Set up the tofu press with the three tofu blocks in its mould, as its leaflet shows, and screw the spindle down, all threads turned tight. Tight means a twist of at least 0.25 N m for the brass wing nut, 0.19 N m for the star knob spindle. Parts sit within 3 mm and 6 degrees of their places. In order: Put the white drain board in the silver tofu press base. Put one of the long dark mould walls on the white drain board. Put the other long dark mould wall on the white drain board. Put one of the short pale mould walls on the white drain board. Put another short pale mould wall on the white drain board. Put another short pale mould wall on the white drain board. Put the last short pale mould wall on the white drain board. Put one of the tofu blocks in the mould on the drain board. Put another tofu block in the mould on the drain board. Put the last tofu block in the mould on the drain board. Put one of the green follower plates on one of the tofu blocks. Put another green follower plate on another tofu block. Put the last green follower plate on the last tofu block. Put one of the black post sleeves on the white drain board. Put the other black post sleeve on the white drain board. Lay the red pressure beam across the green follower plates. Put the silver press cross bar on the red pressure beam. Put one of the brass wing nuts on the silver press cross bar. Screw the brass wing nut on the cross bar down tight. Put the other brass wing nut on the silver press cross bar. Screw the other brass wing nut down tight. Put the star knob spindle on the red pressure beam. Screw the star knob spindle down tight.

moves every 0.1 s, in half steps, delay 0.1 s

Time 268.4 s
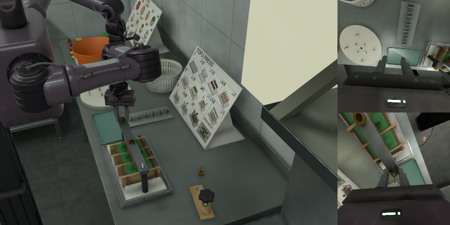C536 R449715541500600500400500509042e478620479 L442697602500600500535500406040e376604623

R498498496
R496498497e498492505
R487494498e497480511
R478488496500498500500e493474513
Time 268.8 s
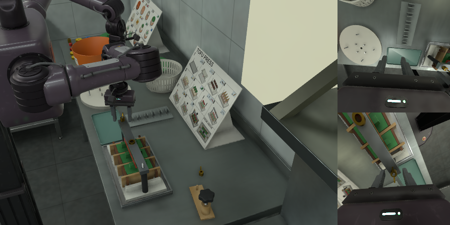C536 R448715540500600500400500509050e478618480 L442697602500600500535500406040e376604623

R476492477500486500500e503478496
R476498456500474500500e508484485
R466498466502468499500
R453498485500468500500
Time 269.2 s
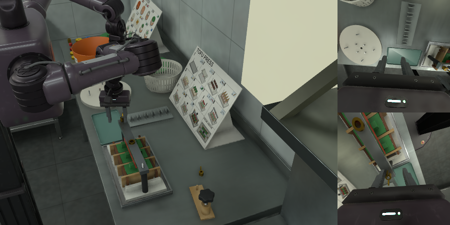C536 R443714535500600500400500495050e478614479 L442697602500600500535500406040e376603623

R458498511498468501500
R474498532500468500500
R498498538501468502500
R516498534501468502500
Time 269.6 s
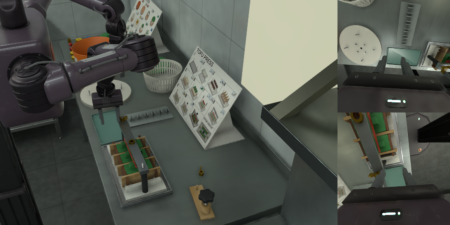C536 R437714539500600500404500471050e475613485 L442697602500600500535500406040e376604623

R539500513502468499500
R549498489502468499500
R549498469502470499500
R539500449500470500500
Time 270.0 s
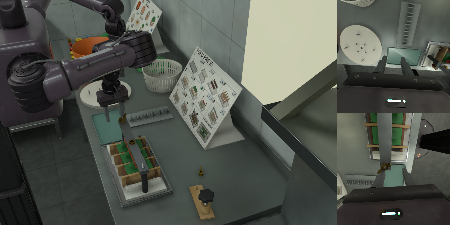C536 R444713541500600500414500448049e477610481 L442697602500600500535500406040e376603623

R514500442499470498500
R487498446499468498500
R467498468500468500500
R457498492498468501500
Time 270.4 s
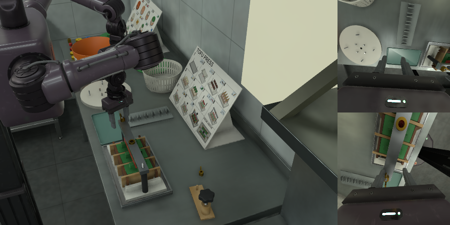C536 R446714531500600500429500429050e479608476 L443697602500600500535500406040e376603623

R458498514500468500500
R468498529500468500500
R496498539500468500500
R525498539500470500500
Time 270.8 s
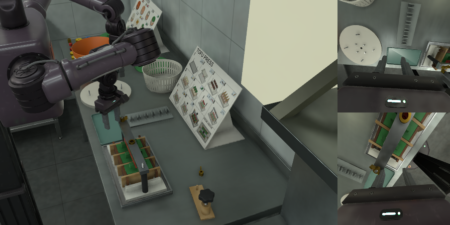C536 R439713535500600500449500414049e475607483 L442697602500600500535500406040e376604623

R546500518501470502500
R556500495503468501500
R551498472502468499500
R541498457501470497500
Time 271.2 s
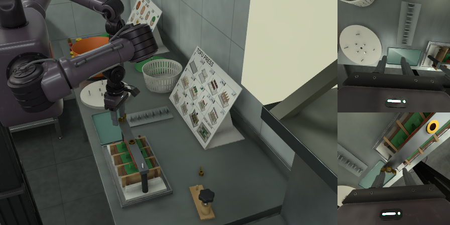C536 R449714537499600500471500404050e477604479 L442697602500600500535500406040e376603623

R514500451500470500500
R487500450498470501500
R468498465499470498500
R457498487499468498500
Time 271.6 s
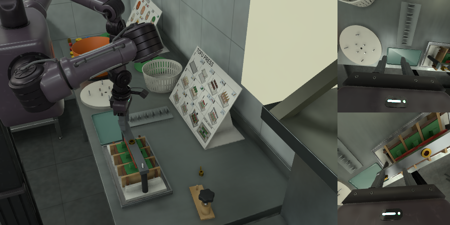C536 R451714529500600500494500400050e478601474 L442697602500600500535500406040e376603624

R460498515498468501500
R473498538499468503500e478494539
R503500544500468500500
R528500539502468499500
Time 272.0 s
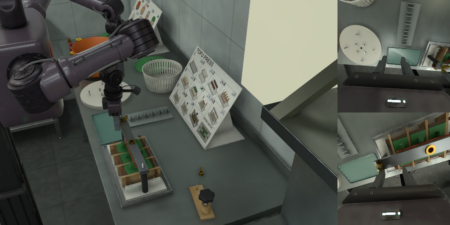C536 R445713533500600499519499402049e474600482 L442697602500600500535500406040e376604623

R548498529503468501500
R557498512503468501500
R552498487502470499500
R536498462500470500500
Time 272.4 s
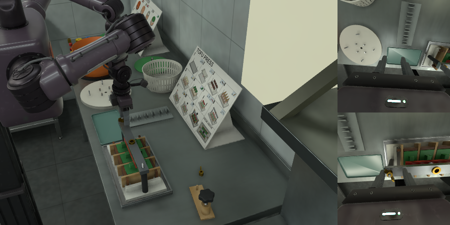C536 R455714538499600500543500410050e474598481 L442697602500600500535500406040e376603623

R508498457500470500500
R484500458499470498500
R464500472499468498500e490486507
R456500485500470500500e486488517
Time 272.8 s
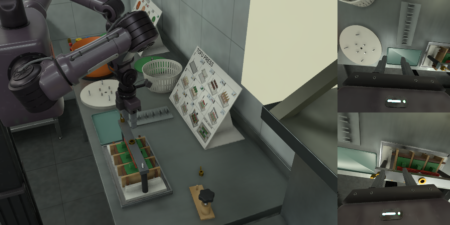C536 R456714531500600500562500422050e474594478 L442697602500600500535500406040e376604623

R459498513500482500500
R471498534
R492498543
R517498543
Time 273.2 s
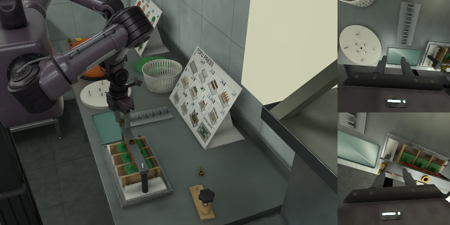C536 R449714535500600500571499430049e471594484 L442697602500600500535500406040e376604623

R536498528e504514503
R544498515e509514495
R524500510
R492500511
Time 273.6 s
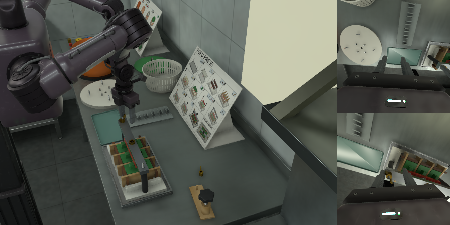C536 R456713541500600500571500429050e471597484 L442697602500600500535500406040e376603623

R469502506
R461504499e499516510
R467504490e505522502
R481504485e511520494
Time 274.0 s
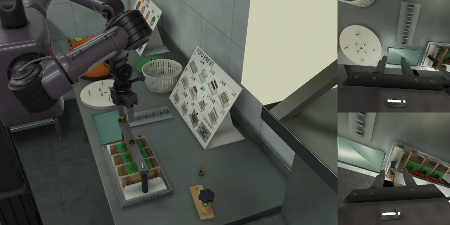C536 R450714542500600500571500429050e471599486 L442697602500600500535500406040e376604623

R493502488
R498500492
R498500496
hold
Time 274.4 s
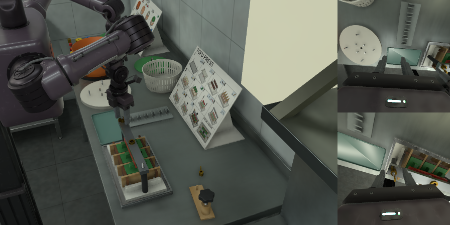C536 R449715540500600500571500429050e472601485 L442697602500600500535500406040e376603623

hold
hold
R501498497500500500460
hold
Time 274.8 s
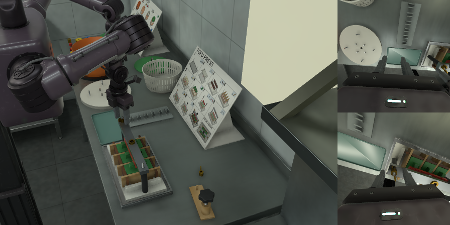C536 R448715541500600500571500429050e472601485 L442697602500600500535500406040e376603623

hold
hold
hold
hold
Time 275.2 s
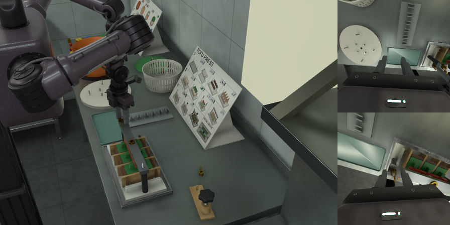C536 R449715541500600500571500429024e472601485 L442697602500600500535500406040e376603623

hold
hold
R498500496500520500493
R498500496500558500500
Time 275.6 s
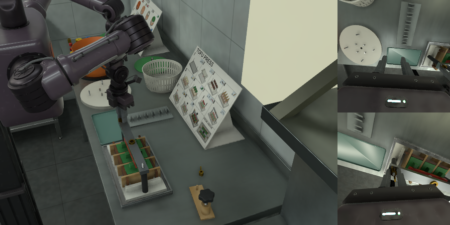C536 R449715541500600500569500428017e472601485 L442697602500600500535500406040e376603623

R498500496500582500500
R498500496500590500500
R498500496500590500500e510530493
R498500496500590500500
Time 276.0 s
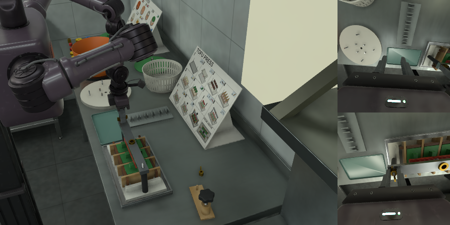C536 R449715541500600500515500401017e475608482 L442697602500600500535500406040e376604623

R498500496500582500500
R498500496500566500500
R498500496500554500500
R498500496500552500500
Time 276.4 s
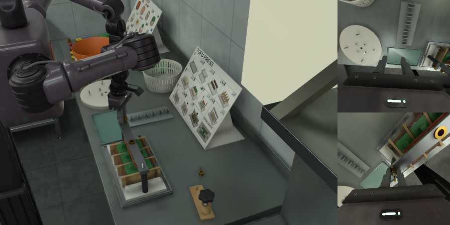C536 R449715541500600500459500409017e477613481 L442697602500600500535500406040e376604623

R498500496500552500500e502510499
R498500496500552500500
R496500497500550500500
R496500497500550500500
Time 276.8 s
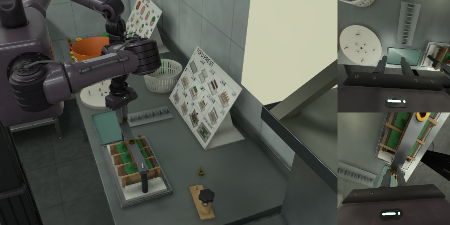C536 R449715541500600500427500432016e478616480 L442697602500600500535500406040e376603623

R496500497500552500500
R498500496500552500500e502512499
R498500496500552500500e499496503
R498500496500554500500e502494504
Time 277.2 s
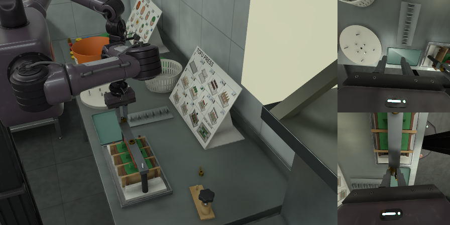C536 R449715541500600500407500464016e478618479 L442697602500600500535500406040e375604623

R498500496500546500500
R498500496500532500500
R498500496500522500500
R498498496500494500500
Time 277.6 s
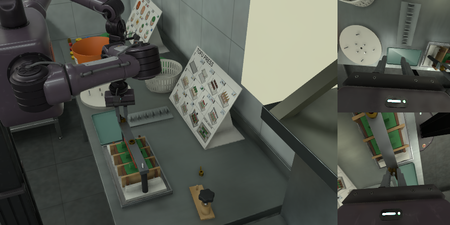C536 R449715541500600500400500491017e478619479 L442697602500600500535500406040e376603623

hold
hold
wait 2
R499498498500500500518
hold
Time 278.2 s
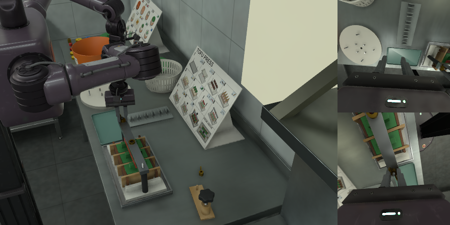C536 R449715541500600499401500487016e478618479 L442697602500600500535500406040e376603623

hold
hold
hold
hold
hold
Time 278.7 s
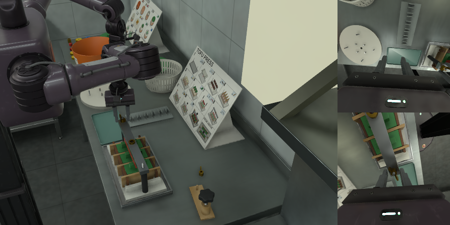C536 R449715541500600499401500487034e478618479 L442697602500600500535500406040e376603623

hold
R498482496e497474504
R498462496e498456501
R503450494e496446497
R512448489500500500497e497440490
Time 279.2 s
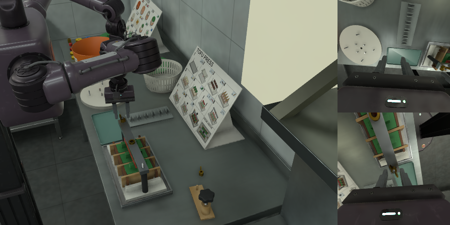C536 R449708540500600500401500487034e478610479 L442697602500600500535500406040e376603623

R533464477e509460470
R561486465e518480454
R584504454500502500500e521492446
R599514448502504499500e521500438
